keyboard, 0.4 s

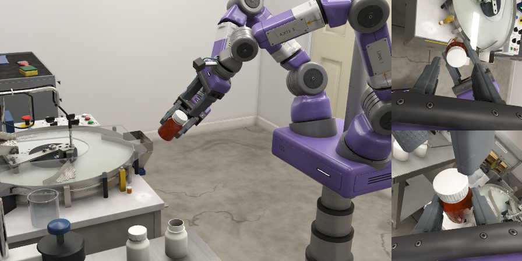R -59 465 1313, -57 37 -73, -73 -63 26, 48. L -6 391 1290, -58 78 23, -32 -48 82, 54. Camera 1565, 0 34 94, 100 -1 0

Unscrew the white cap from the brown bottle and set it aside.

R> x10 L> a22 f30 w9
